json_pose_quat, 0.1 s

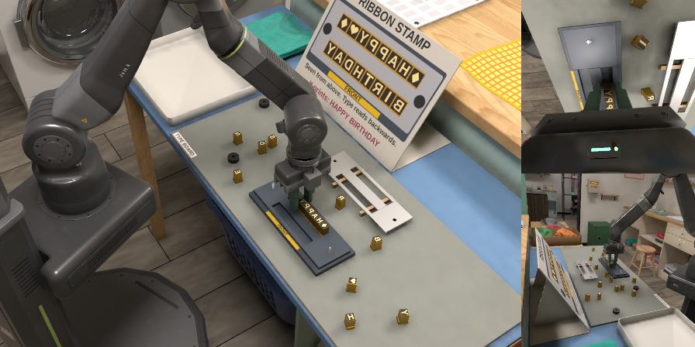R 316 -412 52, 0 0 -100, 92 -40 0, 26. Base. Camera -471 -849 1072, 57 39 -72, 56 -83 -1
{"arm": {"position": [0.316, -0.412, 0.052], "rotation": [0.001, -0.838, -0.546, 0.001], "gripper": 0.026}, "base": [0.000, 0.000, 0.000]}

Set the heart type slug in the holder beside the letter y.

{"arm": {"position": [0.315, -0.412, 0.059], "rotation": [0.000, -0.838, -0.546, 0.000]}}
